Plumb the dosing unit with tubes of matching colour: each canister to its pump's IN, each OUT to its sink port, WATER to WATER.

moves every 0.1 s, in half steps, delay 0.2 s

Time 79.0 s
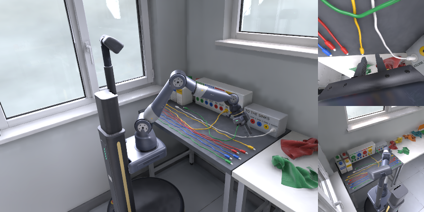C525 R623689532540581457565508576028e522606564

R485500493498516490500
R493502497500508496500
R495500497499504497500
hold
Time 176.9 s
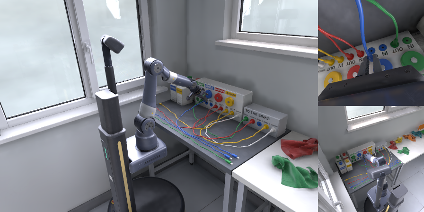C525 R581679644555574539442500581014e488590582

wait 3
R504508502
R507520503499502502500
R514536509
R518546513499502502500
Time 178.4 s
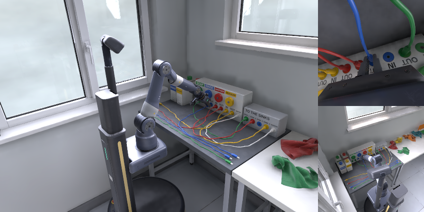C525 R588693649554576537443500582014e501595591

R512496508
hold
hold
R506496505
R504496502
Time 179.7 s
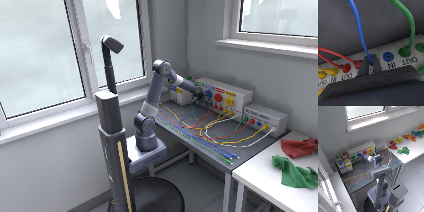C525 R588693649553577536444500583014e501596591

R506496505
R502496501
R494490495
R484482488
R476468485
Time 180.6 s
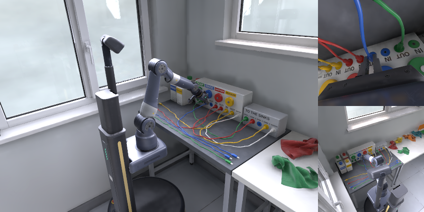C525 R583685646554575537444500583014e494592587

R493480492
R495490496
R499494497
R498496499
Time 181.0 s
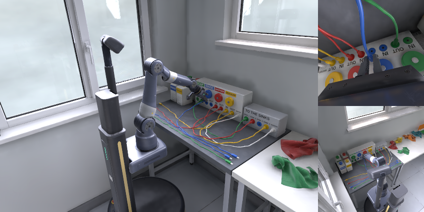C525 R580679644554575537444500583014e489590583

hold
hold
hold
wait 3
R503506499
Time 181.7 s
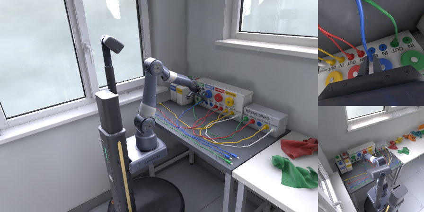C525 R580678645554575537444500583014e488590582

R505514503
R511526505
R514536509
R515542509
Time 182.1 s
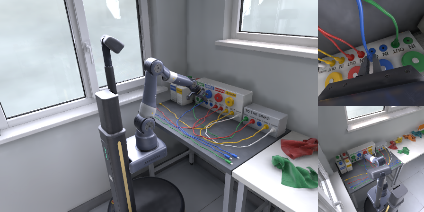C525 R581680645554576537444500583013e489590583

R515542509
R516536508500498500500
R516528508
R514514509
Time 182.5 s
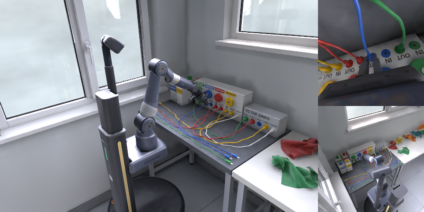C525 R584688647554576537443500582014e496593588

R512504508
R510500507
R510500507
R508498506
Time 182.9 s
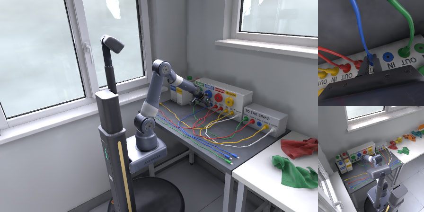C525 R587693649554576537443500582014e500595590

R507496503
hold
hold
R511496505
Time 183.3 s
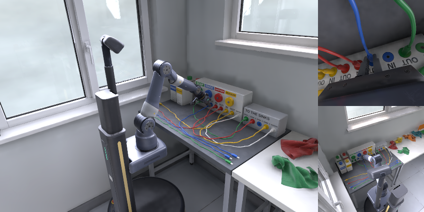C525 R588693650553576537443500582014e501596591

R515496509504500497500
R519496511504500495500
R525496514
R527496517503502493500
R533496520504502491500
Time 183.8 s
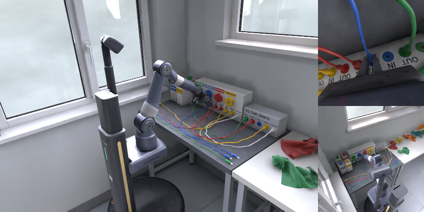C525 R589693650553576537443500582014e502596592

R533500520
R531500519505500494500
R531500519
hold
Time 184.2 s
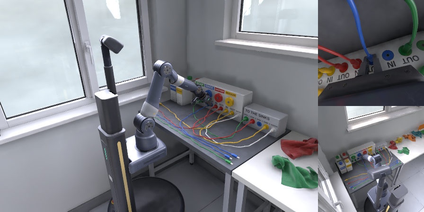C525 R590692651554576537443500582014e503597592

hold
hold
R515498507502502496500
R506500501500502500500
R500500496499502502500
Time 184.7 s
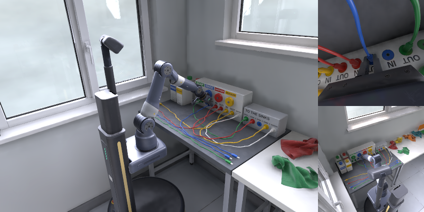C525 R591693652554575538442500582014e504597593

R496500494498502504500
R494500493
hold
hold
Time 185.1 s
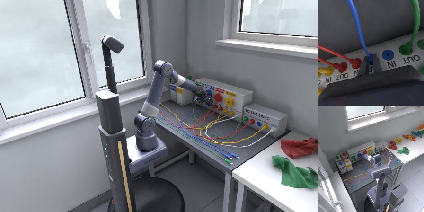C525 R591693652554576537443500582014e503597592

R499498497500500500500 B500500500
hold
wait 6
R499498497500500500514
R495498496
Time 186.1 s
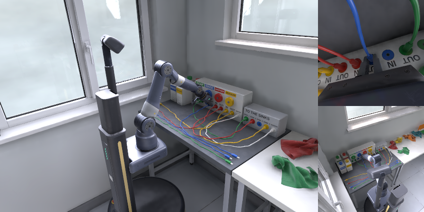C525 R591693652554576537443500582014e503597592

R494500493499500502500
hold
hold
hold
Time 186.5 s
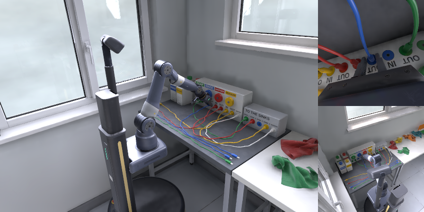C525 R590693651553576537443500582028e503597592

R497496496
R492488494
R485478489500502500500
R477466478
R476460462501506498500
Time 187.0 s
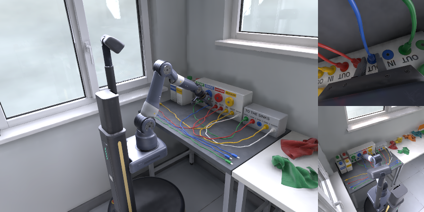C525 R589691650553576537443500582028e502596591

R484468431501518498500
R493482402500528500500
R500494381500536500500
R507504371500542500500
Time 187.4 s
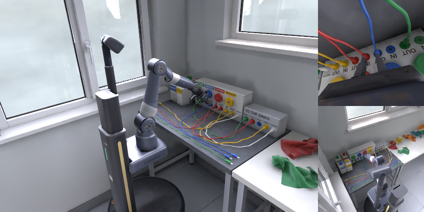C525 R585684639557576532451500587028e494592585

R510508366500544500500
R509508363498544499500
R507506362498546499500
R507506362498546499500
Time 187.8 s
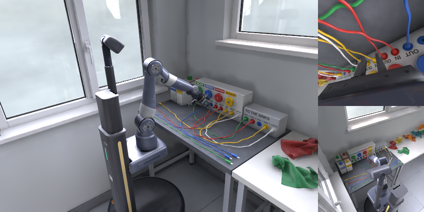C525 R586685611564576514479500598028e487589578

R506506359498546499500
R506506359498546499500
R505506361500546500500
R503508365500544500500
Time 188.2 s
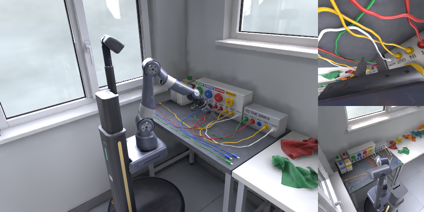C525 R587686582565575492513500599028e485588573

R503508360498546499500
R503506360498546499500
R502506362498546499500
R503506367498544499500
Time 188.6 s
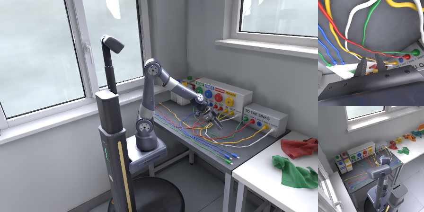C525 R588688552559575471544500590028e488589570

R503506367498544499500
R501506379500540500500
R500504414500528500500
R499502449498518499500
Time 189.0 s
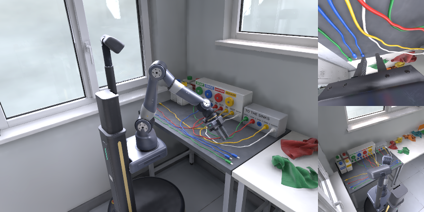C525 R588689524547575453570500571028e495591564

R501500474498510499500
R501500487
R500500496500502500500
hold
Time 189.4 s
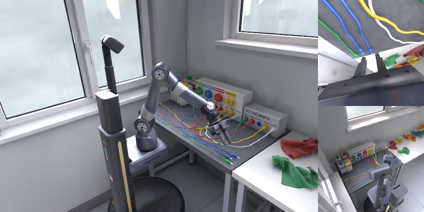C525 R588690514542574448578500562028e500593561

R500500500
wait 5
R499500502
hold
hold
R500500500
R506506492
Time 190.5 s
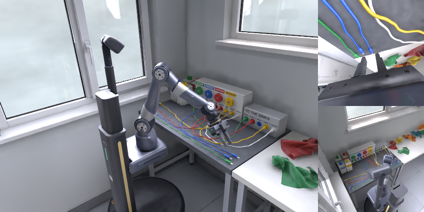C525 R588690513541575448579500562028e500593561

R512514484
R522526471
R528532463
R527536466
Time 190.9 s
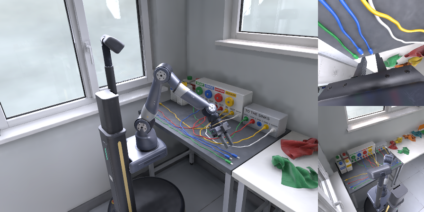C525 R590693511541575448579500562028e503594560

R518530475
R511526485
R505520494
R501516498
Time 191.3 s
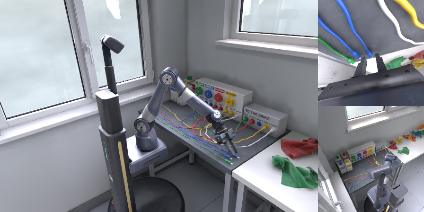C525 R596700504541575448579500562028e511599555

R498508499
R498504499
hold
hold
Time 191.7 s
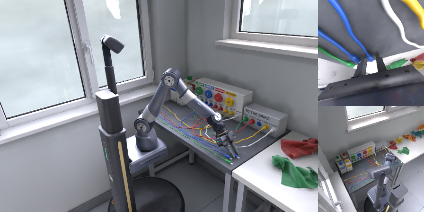C525 R596703504541575448579500562028e514600554

R498502499500500500472
hold
R501502503500500500500
R503502504
hold
